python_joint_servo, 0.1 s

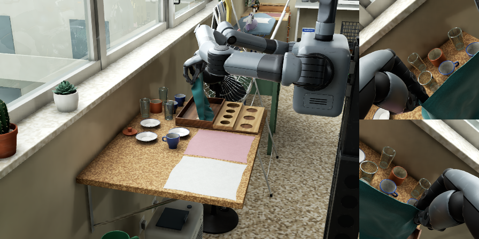R joints 17 69 -9 116 60 -72 33, 580 -340 201, -1 8 -100, 100 5 0, 0, tips 13 46 123, 24 49 125, 6 55 125, -13 48 121. L joints 90 17 -68 71 -125 78 -109, 574 -181 204, -1 -7 -100, -100 5 0, 0, tips 7 -47 121, 23 -39 120, 6 -57 128, -13 -47 121. Torso joints 737. Base. Camera 91 1618 794, 27 -88 -39, -96 -29 0
right.servo_j([0.305, 1.202, -0.151, 2.029, 1.055, -1.264, 0.573])
right.gripper.move(0.000)
right.move_thumb(0.013, 0.046, 0.123)
right.move_index(0.024, 0.049, 0.125)
right.move_middle(0.006, 0.055, 0.125)
right.move_ring(-0.013, 0.048, 0.121)
left.servo_j([1.572, 0.296, -1.182, 1.233, -2.177, 1.358, -1.895])
left.gripper.move(0.000)
left.move_thumb(0.007, -0.047, 0.121)
left.move_index(0.023, -0.039, 0.120)
left.move_middle(0.006, -0.057, 0.128)
left.move_ring(-0.013, -0.047, 0.121)
torso.move(0.737)
base.move(0.000, 0.000, 0.000)

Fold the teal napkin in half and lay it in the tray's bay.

right.servo_j([0.299, 1.235, -0.097, 2.058, 1.102, -1.304, 0.575])
right.move_thumb(0.022, 0.078, 0.106)
right.move_index(0.022, 0.030, 0.115)
right.move_middle(0.006, 0.041, 0.119)
left.servo_j([1.605, 0.306, -1.167, 1.256, -2.160, 1.394, -1.888])
left.move_thumb(0.021, -0.075, 0.106)
left.move_index(0.022, -0.029, 0.115)
left.move_middle(0.006, -0.039, 0.119)
left.move_ring(-0.012, -0.048, 0.121)
